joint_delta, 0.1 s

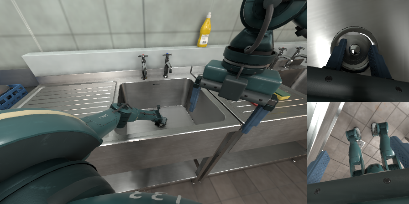R joints 121 10 -91 96 -59 91 -94, 350 36 1125, 0 0 -100, 0 -100 0, 110. L joints 57 27 -99 36 60 -23 50, 635 354 640, 54 11 -83, 23 -97 2, 40. Torso joints 383. Camera 100 49 1323, 64 45 -62, 58 -82 0

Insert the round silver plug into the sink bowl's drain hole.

R500499500499500500499500 L498499500497503500497503
